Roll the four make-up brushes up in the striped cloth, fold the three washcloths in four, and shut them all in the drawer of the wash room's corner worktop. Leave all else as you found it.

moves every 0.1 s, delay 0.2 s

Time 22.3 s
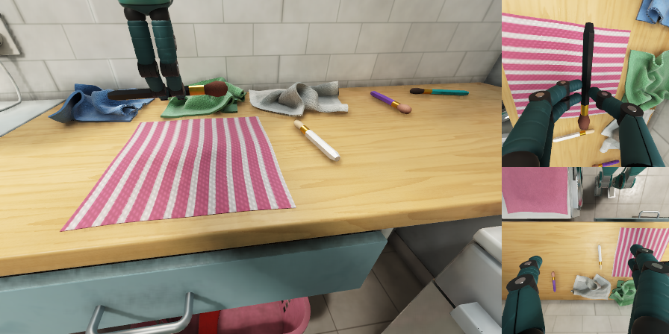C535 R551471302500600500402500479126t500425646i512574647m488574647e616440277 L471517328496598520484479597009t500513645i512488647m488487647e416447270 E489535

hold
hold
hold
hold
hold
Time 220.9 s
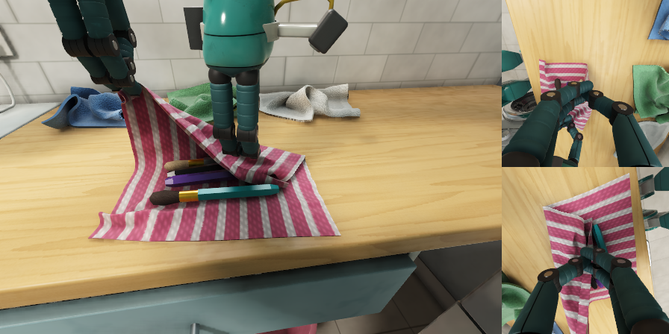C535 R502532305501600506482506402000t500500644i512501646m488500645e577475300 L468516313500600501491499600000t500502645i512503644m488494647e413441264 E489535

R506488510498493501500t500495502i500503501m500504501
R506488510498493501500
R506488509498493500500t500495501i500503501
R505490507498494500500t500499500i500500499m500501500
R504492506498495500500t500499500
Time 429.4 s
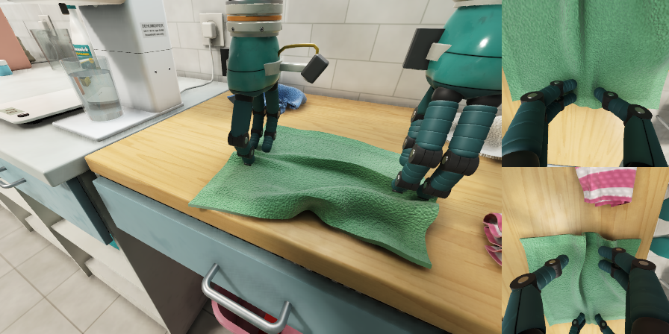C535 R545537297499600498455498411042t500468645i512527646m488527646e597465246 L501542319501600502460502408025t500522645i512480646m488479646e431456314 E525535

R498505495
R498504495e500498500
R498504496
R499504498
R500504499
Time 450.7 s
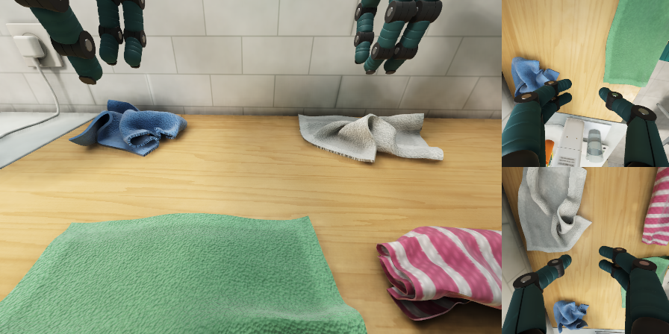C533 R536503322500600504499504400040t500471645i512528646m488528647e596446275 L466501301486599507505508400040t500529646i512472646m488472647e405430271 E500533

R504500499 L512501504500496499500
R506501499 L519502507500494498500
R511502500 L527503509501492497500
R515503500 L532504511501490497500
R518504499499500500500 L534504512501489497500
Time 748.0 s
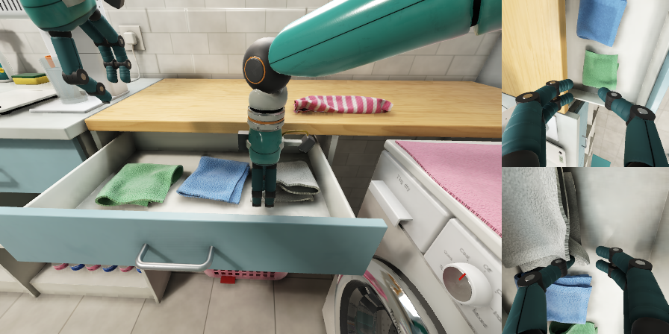C533 R511567336500600503495503400031t500476645i512523647m488523647e563481288 L448516344502593535496536407036t500527646i512474646m488474646e405428271 E500533

hold
hold
Rt500505500i500495500m500495500
R501500501
R501501501t500505500i500495500m500495500
R501502500t500505500i500494500m500495500
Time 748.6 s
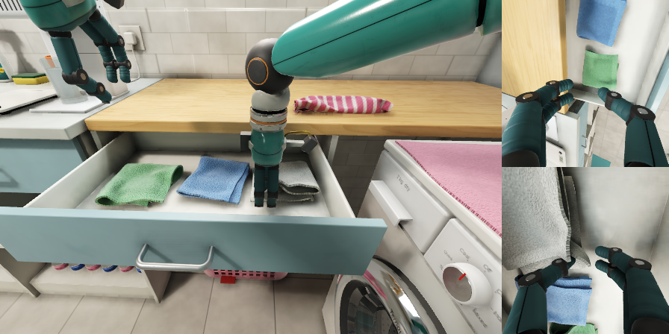C533 R512567336500600503495503400026t500478645i512521647m488521647e564481288 L448516344502593535496535407036t500527646i512474646m488474646e405428271 E500533

R501501500t500505500i500495500m500495500
R501501500t500505500i500494500m500495500
Rt500505500i500494500m500495500
Rt500505500i500494500m500495500
Rt500505500i500494500m500495500
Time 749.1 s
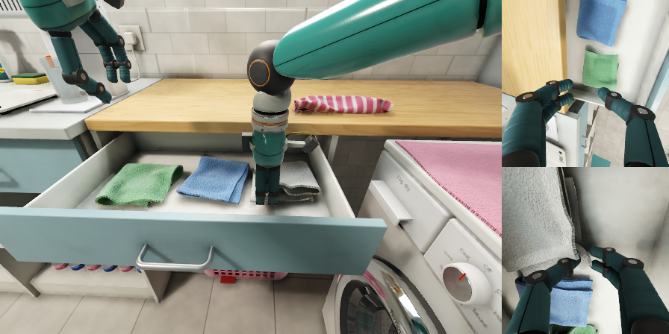C533 R512568336500600503495503400011t500485645i512513647m488514647e564481288 L448516344502593535496535407036t500527646i512474646m488474646e405428271 E500533

Rt500505500i500494500m500495500
Rt500505500i500494500m500495500
Rt500505500i500494499m500494500
Rt500506500i500493499m500494500
Rt500502499m500493499
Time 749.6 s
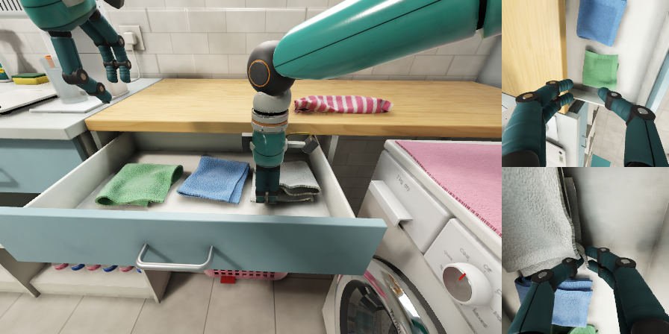C533 R512568336500600503495503400000t500490646i512507648m488508647e564481288 L448516344502593535496535407036t500527646i512474646m488474646e405428271 E500533

Rt500506497i500493497m500495497
Rt500511495i500490495m500492496
Rt500514494i500488495m500490496
Rt500514494m500490496
hold
Rm500496498
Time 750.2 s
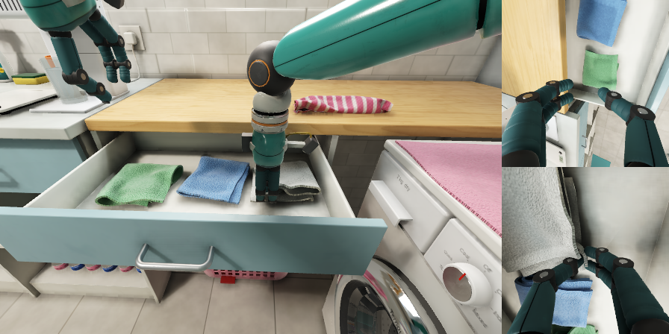C533 R512568336500600503495503400000t500492646i512506648m488502646e564481288 L448516344502593535496535407036t500527646i512474646m488474646e405428271 E500533

hold
R500500500501500500500
R500500499502500500500
R499500498504500500500
R497501497506500500500
R496501496507500500500
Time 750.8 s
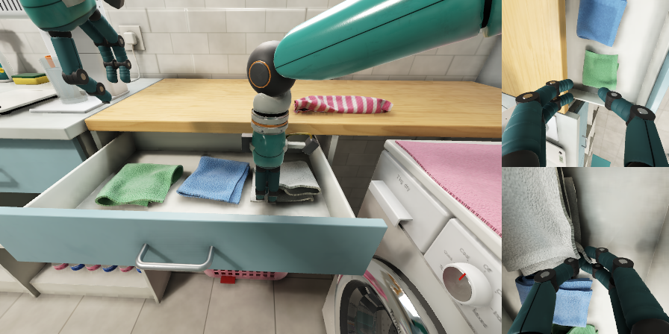C533 R512568336500600505495505400000t500493646i512506649m488499645e565481288 L448516344502593535496535407036t500527646i512474646m488474646e405428271 E500533

R496501496507500499500
R497501496507500499500e502492501
R497501495507500500500
R497501496508500500500
R497502496508500500500
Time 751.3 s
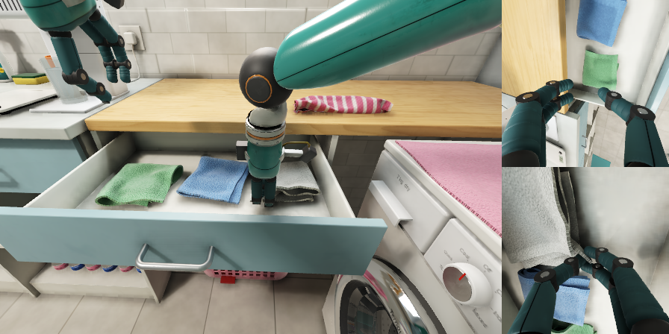C533 R510569334501599517495517402000t500493646i512506648m488499645e567478289 L448516344502593535496535407036t500527646i512474646m488474646e405428271 E500533

R498501497508500499500
R498501496508500499500
R497501496508500500500
R498502497507500500500
R499501498505500500500
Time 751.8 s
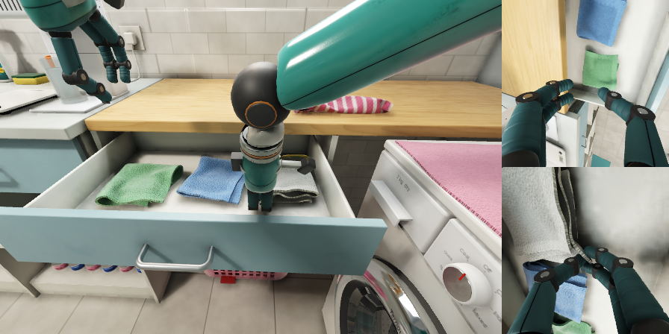C533 R509569332502594533495533406000t500493646i512506648m488499645e568476289 L448516344502593535496535407036t500527646i512474646m488474646e405428271 E500533

R499501498503500500500
hold
hold
hold
R500500498497500500500t500509496i500491496m500499499
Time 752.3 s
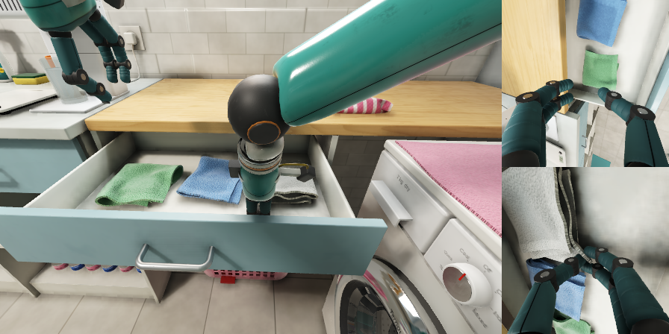C533 R508570331502592539495539408000t500493646i512506648m488499645e568477289 L448516344502593535496535407036t500527646i512474646m488474646e405428271 E500533

R501500497494500500500t500500498i500500497m500508501
R502500497492500500500t500490499i500510498m500517501
R501500497491500501500t500486500i500514499m500519502
R501499496490500501500t500486500i500514499m500516501
R501498497488500500500t500493500i500508500m500508500
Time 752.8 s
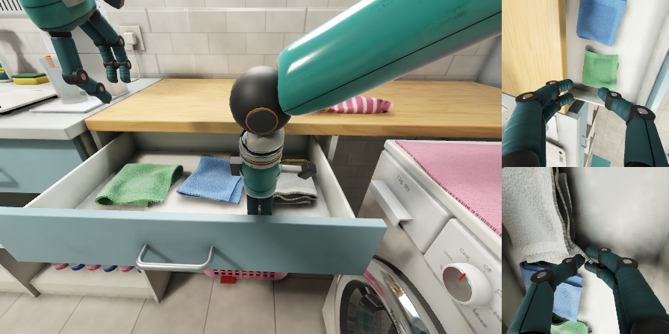C533 R509570330502595530495530405004t500488645i512510646m488509646e568477289 L448516344502593535496536407036t500527646i512474646m488474646e405428271 E500533

R501498497487500500500i500503500m500503500
R501499496487500501500
R501498496488500501500i500499500e495502500
R500498496489500501500
R500498497492500501500
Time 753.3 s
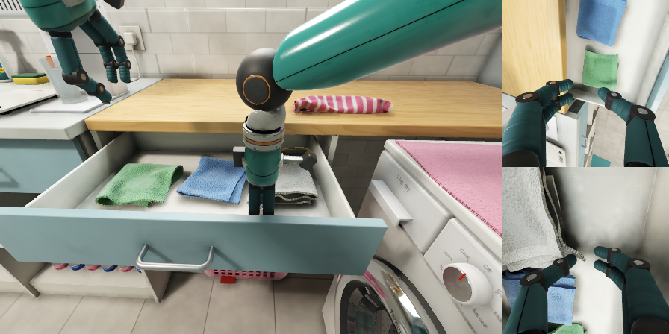C533 R509569327500600508495508400025t500478645i512521646m488520646e568478289 L448516344502593535496535407036t500527646i512474646m488474646e405428271 E500533

R501499498495500500500
R501498499497500500500
R501497500
R501494500
R501490499
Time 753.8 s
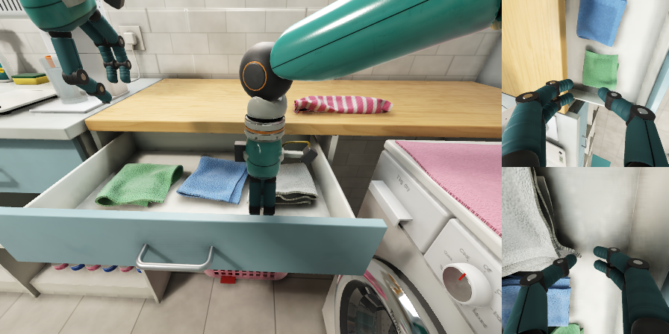C533 R509568326499600497495497400024t500478645i512520646m488520646e566479288 L448516344502593535496535407036t500527646i512474646m488474646e405428271 E500533

R502488499
R501488499499500500500
R502487499
R503486500
R507483502
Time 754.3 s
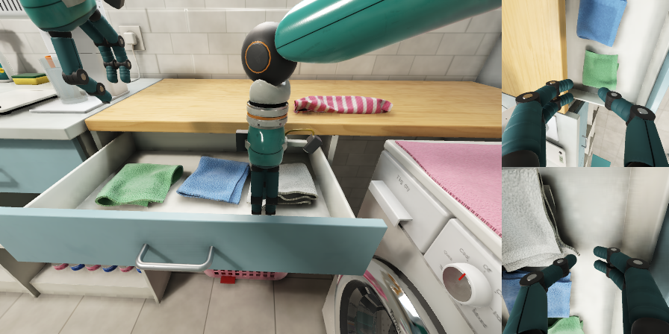C533 R510562325500600496495496400024t500478645i512520646m488520646e568476289 L448516344502593535496536407036t500527646i512474646m488474646e405428271 E500533

R511479504
R514476507e513482501
R516475508501500500500e513481500
R516475507
R516475507501499500500
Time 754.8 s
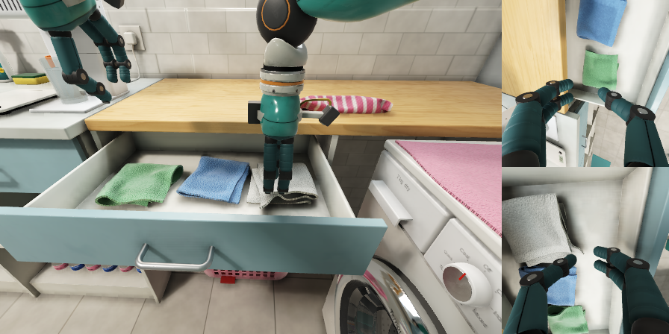C533 R516551328499600496495496400024t500478645i512520646m488520646e573469289 L448516344502594535496535407036t500527646i512474646m488474646e404428271 E500533

R516478507
R514479507501500500500
R510484505
R505491502
R502496501
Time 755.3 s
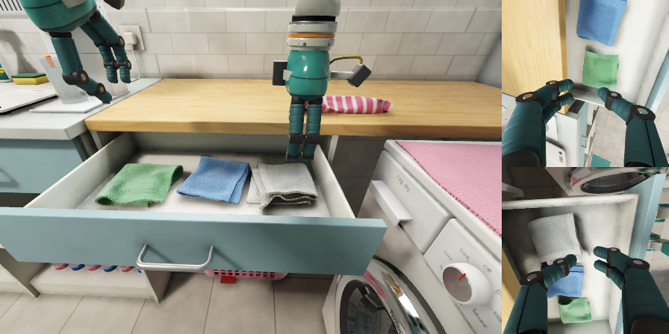C533 R524539331499600498495498400024t500478645i512520646m488520646e581462288 L448516344502593535496535407036t500527646i512474646m488474646e405429271 E500533

hold
hold
hold
R501499500t500491500i500509500m500509500 L503500500t500508500i500491500m500491500
R503498501t500483500i500518500m500517500 L506500500t500515500i500485500m500485500
R507495502t500484500m500516500 L514500499498500499500
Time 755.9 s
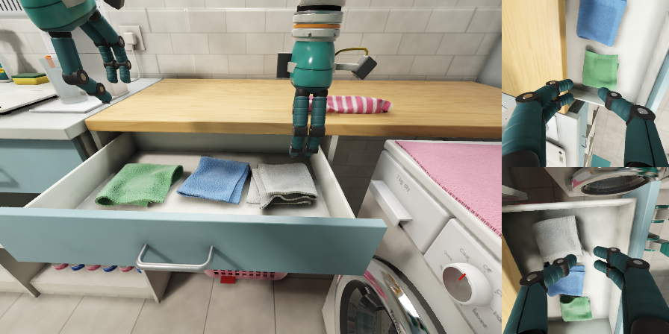C533 R525537332500600498495498400025t500478645i512520646m488520647e582460288 L448516344502593535496535407037t500528646i512474646m488474646e405428271 E500533

R512492502 L522499498497500498500
R518488503499500500500 L530500498497500498500
R522485504e513489496 L536500498496500497500e521500512
R525484505499500500500 L538500498495500497500e523501512
R526484504498500500500 L537500498496501497500e522503512
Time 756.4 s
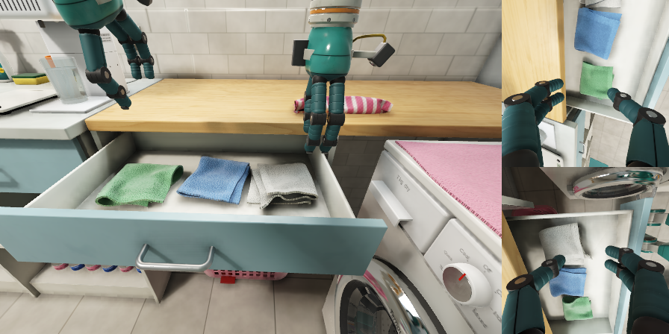C533 R531533333500600498495498400059t500461645i512537646m488537647e586458287 L459517343505595531496532405065t500542646i512460646m488460646e410429275 E500533

R526484505 L538500498496501496500e522504511
R527487505 L538501498496500496500
R529489505 L538500499496500497500
R530494503499500500500 L538503499496501497500
R531496503 L538503501496501497500
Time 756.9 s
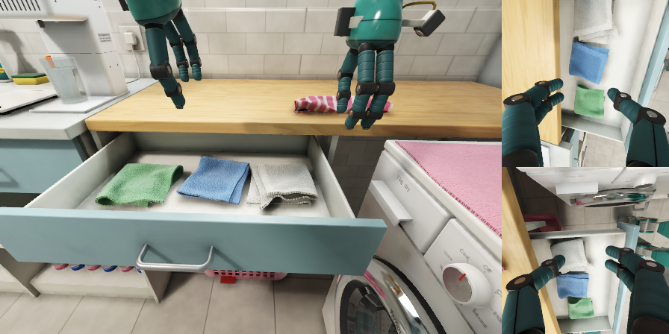C533 R546524336499600496495496400059t500461645i512537646m488537647e595453283 L480516342511597524498524403066t500542646i512460646m488460646e422430281 E500533

R531497504 L538503502496500497500
R532498504 L538503501497500497500
R532499503e513497493 L538503501497501497500
R531498503 L538504502497501497500
R531498504 L537504502497501496500e530512505
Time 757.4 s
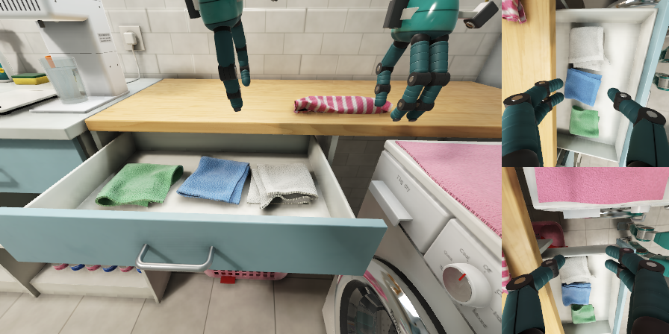C533 R563523337499600495495495400059t500461645i512537646m488537647e604453279 L502518342516597516498517401066t500542646i512460646m488460646e437437286 E500533

R532498504 L537503502497501496500
R531498503 L537503502497500497500
R530499503 L538504501497500497500
R528499503 L537503501497501497500
R523499503 L531503502497501497500
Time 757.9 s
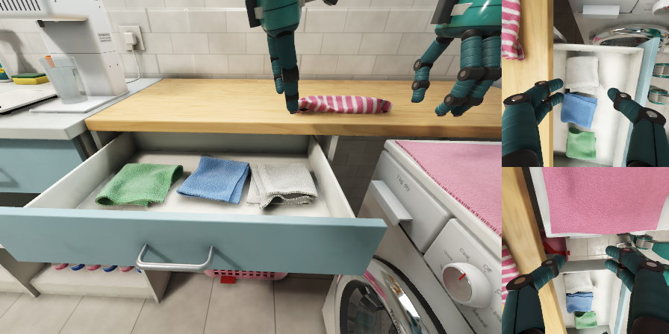C533 R580522339499600495495495400059t500461645i512537646m488537647e610453274 L523520343522597509497510401066t500542646i512460646m488460646e454445289 E500533

R517499502500500499500 L525503502498500498500
R510499501 L516502501
R505499500 L508501500500500499500
R502500500 L503500500
hold
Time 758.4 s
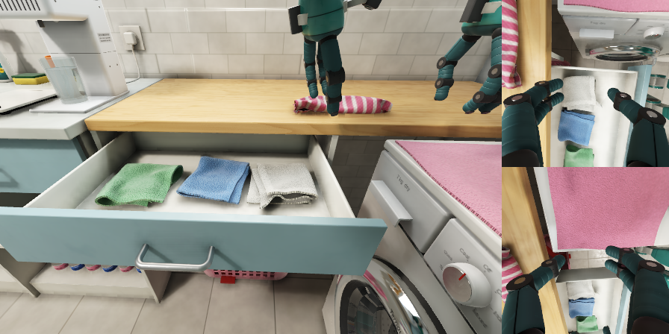C533 R590521340500600495495495400059t500461645i512537646m488537647e613453272 L536521343526597505497506400066t500542646i512460646m488460646e470454287 E500533

hold
hold
B504500500
B514500500
B528500500
B542500500
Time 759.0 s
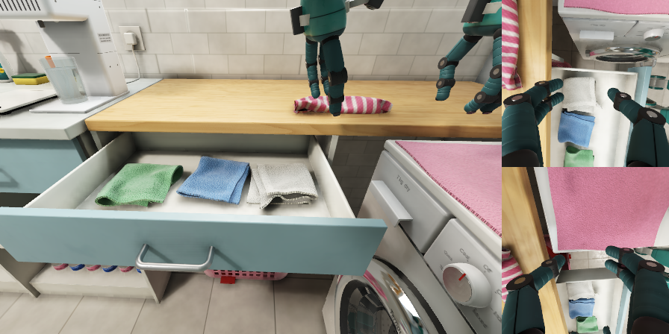C533 R590521341500600495495495400059t500461645i512537646m488537647e613453273 L537521343526596505497506400066t500542646i512460646m488460646e471454287 E500533

B552500499
B558500499
B559500499
B556500500
B549500500
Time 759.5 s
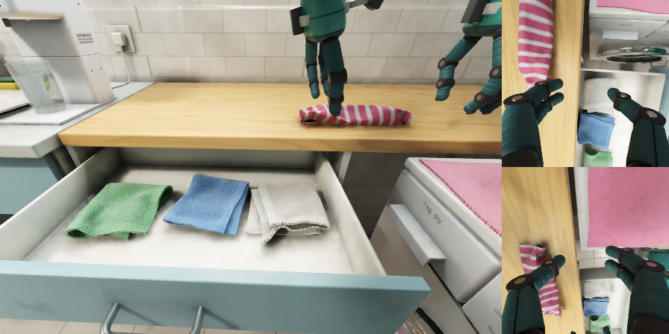C533 R585525343500600495496495400059t500461645i512537646m488537647e608457274 L532525345526596505498506400066t500542646i512460646m488460646e466458288 E500533

B539500500
B526500500
B512500500
hold
hold
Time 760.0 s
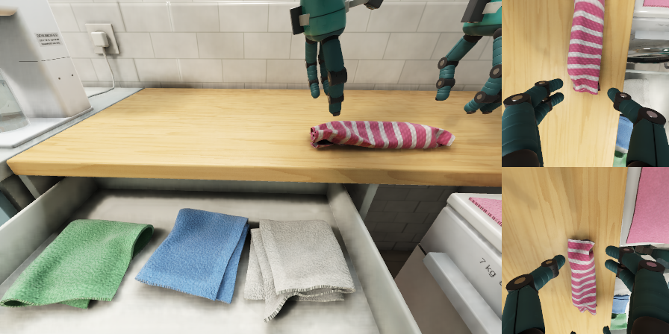C533 R586524338500600495495495400059t500461645i512537646m488537647e608456269 L532524341526596505497506400066t500542646i512460646m488460646e466456283 E500533

hold
hold
hold
hold
hold
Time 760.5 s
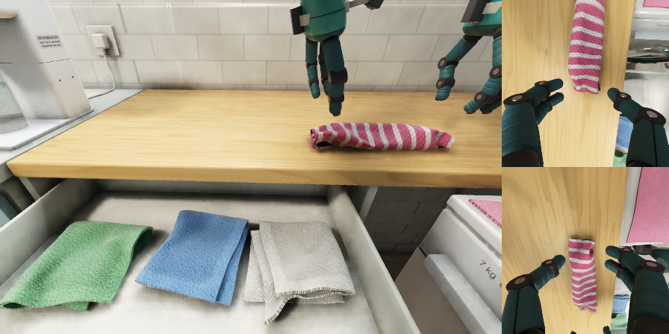C533 R586524338500600495495495400059t500461645i512537646m488537647e608456270 L532524340526596505497506400066t500542646i512460646m488460646e466457284 E500533

hold
hold
R500502501t500498500i500503500m500503500 L500502500t500502500i500497501m500497501
R500504500t500494500i500506500m500507500 L501503500t500505500i500494501m500494501
R499508500501500500500i500506500m500506500 L501508500499500501500i500495500m500495500
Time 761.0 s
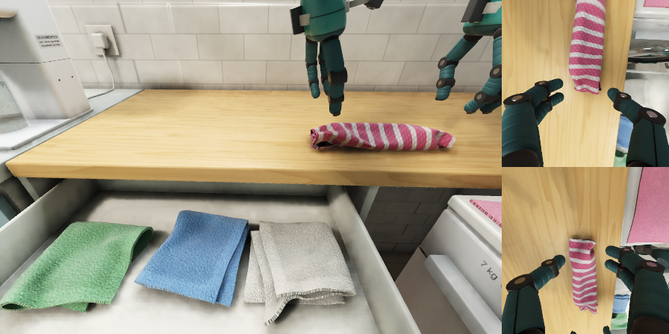C533 R586524337500600495495495400059t500461645i512537646m488537647e608456269 L532524340526596505497506400066t500542646i512460646m488460646e466457283 E500533

R499513501 L502513500
R499517502501500500500 L502517501499501501500
R498519503 L502518501499501501500
R498519502501500500500 L502518500
R499517501 L501516501499500500500
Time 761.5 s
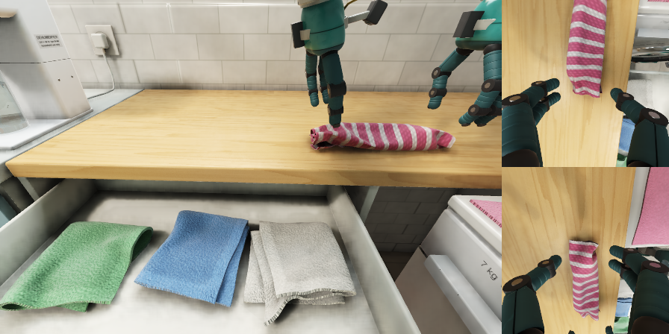C533 R585529338500600496496496400071t500455645i512543646m488543647e608459270 L533529340525597504496505400076t500547646i512454647m488454647e469461283 E500533

R499515500 L500515501
R499513500 L501514500
R500511500 L500511500
R500510500 L500509500
R500506500 L500506500
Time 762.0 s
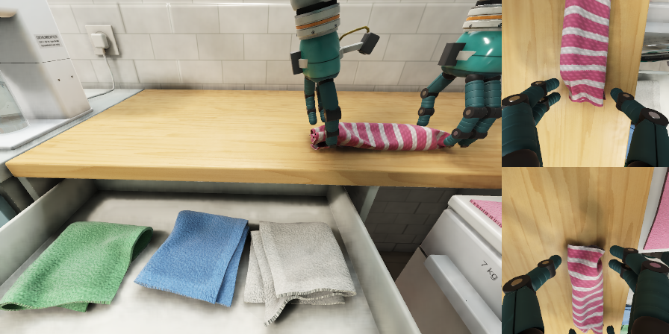C533 R584538339500600497496497400071t500455645i512544646m488544647e608463271 L533538340525597502496503400076t500547646i512454647m488454647e474469281 E500533

R500503500 L500503500
L500501500
hold
hold
hold
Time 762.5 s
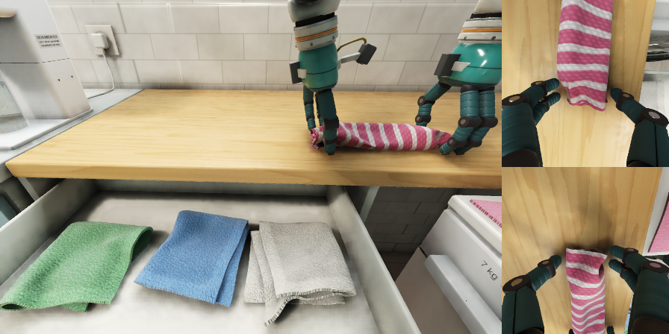C533 R585541339500600497496497400071t500455645i512544646m488544647e608465271 L533541340525597502496503400076t500547646i512454647m488454647e475471280 E500533

R499500500t500505500i500495500m500495500 Lt500495500i500505500m500505500
R498500500
R498500500t500505500i500495500m500495500 Li500505500m500505500
R498500500t500505500i500495500m500495500 Lt500495500i500505500m500505500
Rt500505500i500495500m500495500 Lt500495500i500505500m500505500
Rt500505500i500495500m500495500 Lt500495500i500505500m500505500
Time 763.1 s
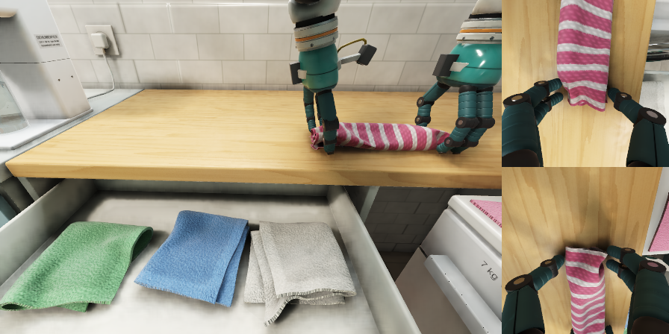C533 R584541338500600497496497400062t500460645i512539646m488539647e607465271 L533541340525597502496503400066t500542646i512459647m488459647e475471280 E500533

Rt500505500i500495500m500495500 Lt500495500i500505500m500505500
Rt500505500i500495500m500495500 Lt500495500i500505500m500505500
Rt500505500i500495500m500495500 Lt500495500i500505500m500505500
Rt500505500i500495500m500495500 Lt500495500i500505500m500505500
Rt500505500i500495500m500495500 Lt500495500i500505500m500505500
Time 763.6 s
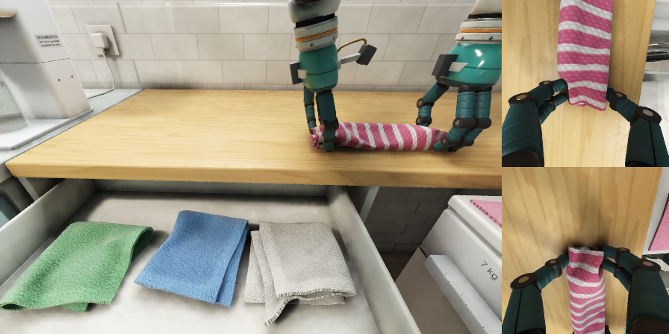C533 R584541338500600497496497400047t500468645i512532646m488532647e607465271 L533541340525597502496503400052t500535646i512466647m488466647e475471280 E500533

Rt500505500i500495500m500495500 Lt500495500i500505500m500505500
Rt500505500i500495500m500495500 Lt500494500i500505500m500505500
Rt500505500i500495500m500495500 Lt500494500i500505500m500505500
Rt500505500i500495500m500495500 Lt500494500i500505500m500505500
Rt500505500i500495500m500495500 Lt500494500i500505500m500505500
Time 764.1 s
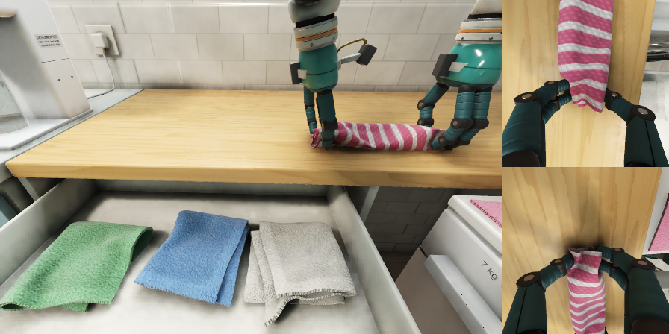C533 R584541338500600497496497400032t500475645i512525646m488525647e607465271 L533541340525597502496503400037t500527646i512473647m488473647e475471280 E500533

Rt500505500i500495500m500495500 Lt500494500i500505500m500505500
Rt500505500i500495500m500495500 Lt500494500i500505500m500505500
Rt500505500i500495500m500494500 Lt500494500i500505500m500505500
Rt500505500i500495500m500494500 Lt500494500i500505500m500505500
Rt500505500i500495500m500494500 Lt500494500i500505500m500505500
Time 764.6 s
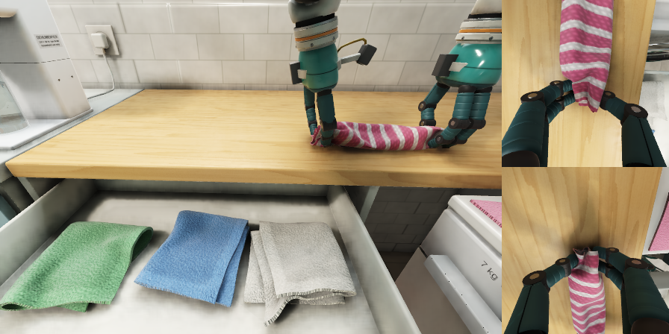C533 R584541338500600497496497400019t500482646i512518647m488518647e607465271 L533541340525597502496503400021t500518646i512480647m488480647e475471280 E500533

Rt500505500i500495500m500494499 Lt500494500i500505500m500505500
Rt500506500i500495500m500493499 Lt500494500i500505500m500505500
Rt500506500i500495500 Lt500494500i500506500m500505500
Rt500507500i500494500m500494500 Lt500494500i500506500m500505500
Rt500507499i500494499m500493499 Lt500494500i500506500m500506500
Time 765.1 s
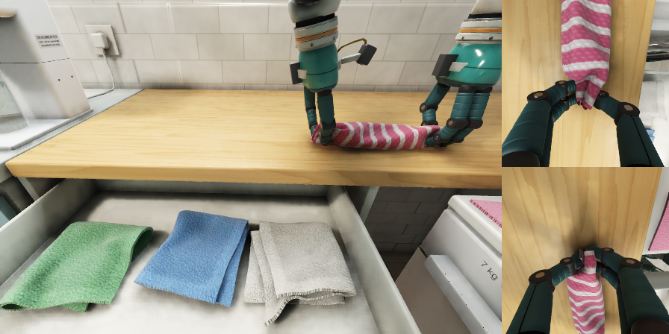C533 R584541338500600497496497400008t500487646i512512647m488513647e607465271 L533541340525597502496503400007t500510646i512486647m488487647e475471280 E500533

Rt500503498i500493499m500493499 Lt500494499i500507499m500506499
R500501500i500492499m500492499 Lt500497499i500508499m500507499
Rt500503498m500497499 Lt500497498i500508499m500508499
Ri500497498m500496498 Li500504498
Rt500514494i500491495m500490495 L500501500m500509498
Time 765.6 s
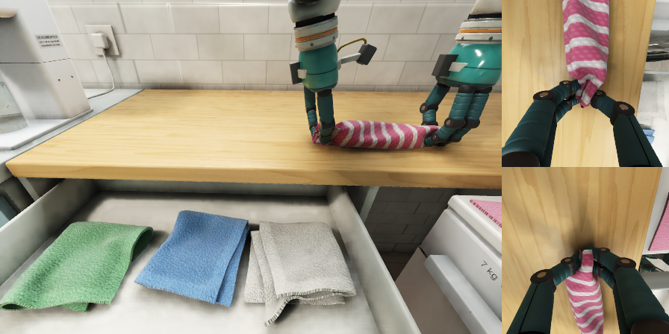C533 R584541338500600497496497400003t500488647i512507648m488509648e607465271 L533541340525597502496503400000t500507647i512491648m488490648e475471280 E500533

Rt500522489i500485492m500483492 Lt500490495i500509496m500507496
Rt500527485i500480490m500479490 Lt500481491i500516494m500514493
Lt500474485i500522490m500519489
Ri500480490 Lt500473484i500522489m500520489
hold
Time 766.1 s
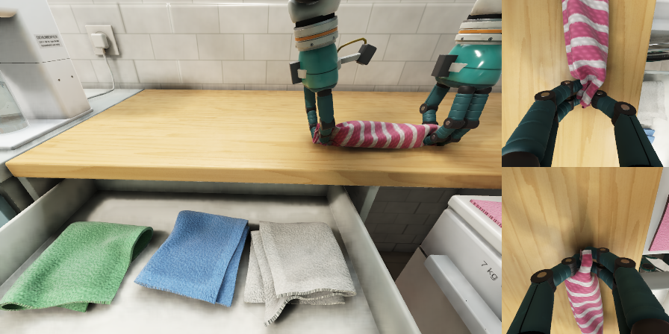C533 R584541338500600497496497400000t500490646i512506647m488506647e607465271 L533541340525597502496503400000t500507647i512493648m488493648e475471280 E500533

Lm500520490
hold
Lt500479489i500517492m500516493
Lt500485493i500512495m500511495
Lm500510495
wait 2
Lt500485493
Rt500528484i500479489m500480489 Lm500512495
R500499500 L500500500t500484492i500513494
R500498500 L500499500
R500496500 L500497500
R500494500 L500495500
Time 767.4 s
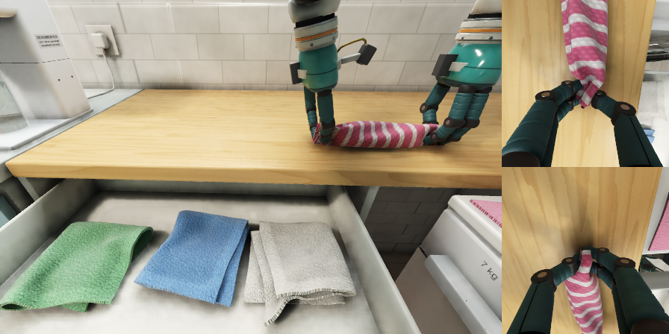C533 R584541338500600497496497400000t500490646i512506647m488506647e607465271 L533541340525597502496503400000t500507647i512493648m488493647e475471280 E500533

R500492501 L500493500
R500491501e500492500 L500492500
R500491500e500492499 L500492500
R500491499 L500492500
R500490500 L500491500
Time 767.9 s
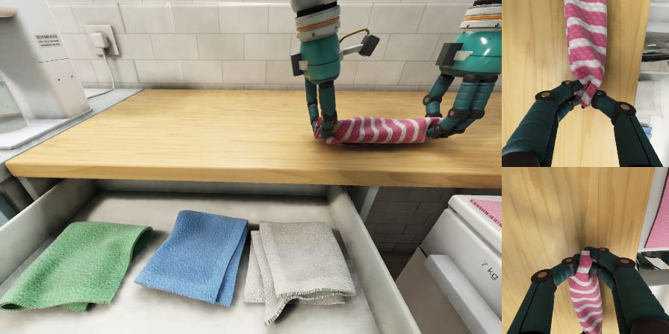C533 R584537339500600497496497400000t500490646i512506647m488506646e607463271 L533538340525597502496503400000t500507647i512493648m488493647e474469281 E500533

R500492500 L499492499
R500491500 L500492500
R500490500 L500491500
R500491500 L500492500
R500492500 L500493500
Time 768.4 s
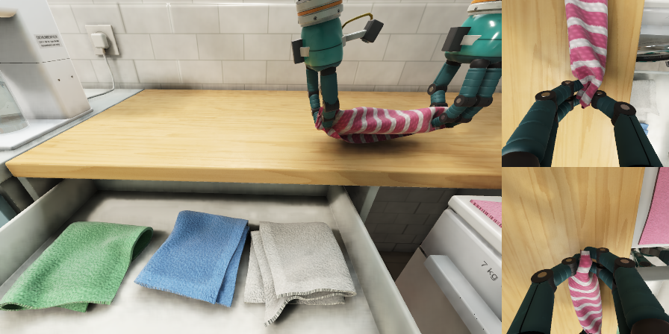C533 R584533339500600497496497400000t500490646i512506647m488506646e608460270 L533534340525597502496503400000t500507647i512493648m488493647e473466281 E500533

R500493500 L500495500
R500495500 L500496500
R500497500 L500497500
hold
hold
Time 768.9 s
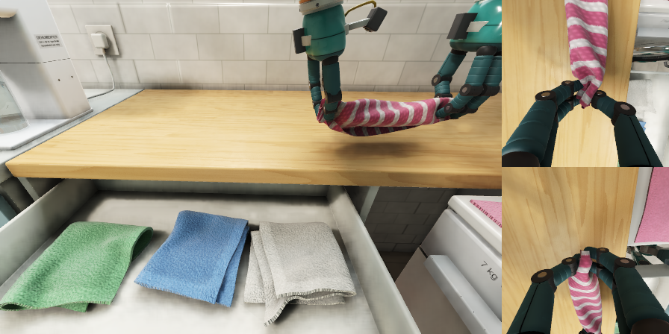C533 R584529339500600497495497400000t500490646i512506647m488506646e608459270 L534530340525597502496503400000t500507647i512493648m488493647e472464281 E500533

hold
hold
hold
hold
hold
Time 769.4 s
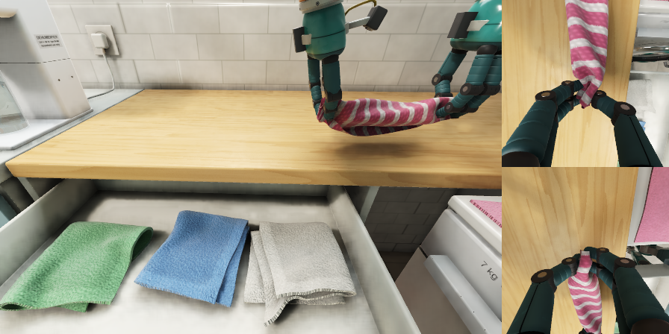C533 R584528339500600497496497400000t500490646i512506647m488506646e608459270 L534530340525597502496503400000t500507647i512493648m488493647e472464281 E500533

hold
hold
hold
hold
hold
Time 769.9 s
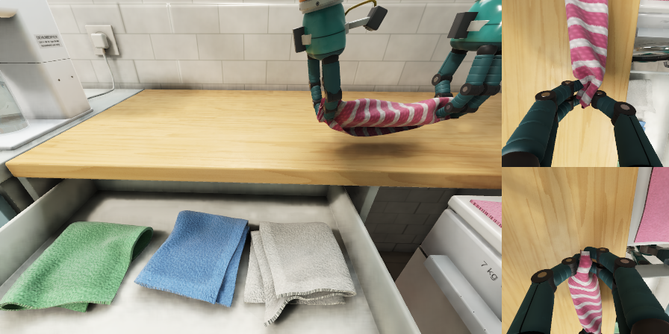C533 R584528339500600497495497400000t500490646i512506647m488506646e608459270 L534530340525597502496503400000t500507647i512493648m488493647e472464281 E500533

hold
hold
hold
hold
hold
